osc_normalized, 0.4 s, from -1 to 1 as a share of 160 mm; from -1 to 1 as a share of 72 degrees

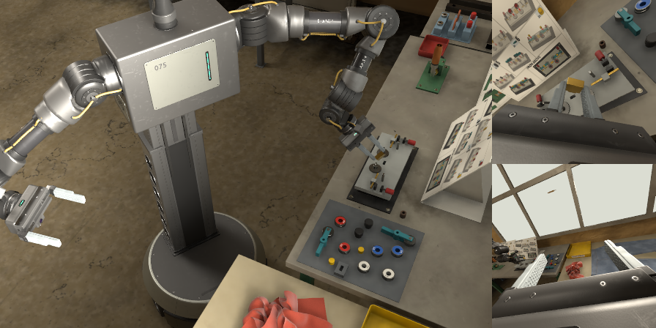R 453 -440 463, 70 71 -7, 71 -70 -5, 110. L 419 511 134, 59 47 -66, -6 -79 -61, 29. Camera 1327 -417 1435, -61 30 -73, 49 87 -5

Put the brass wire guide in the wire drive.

[0.000, 0.000, 0.000, 0.000, 0.000, 0.000, -1.00, -0.013, 0.040, 0.000, -0.057, -0.057, 0.060, 1.00]
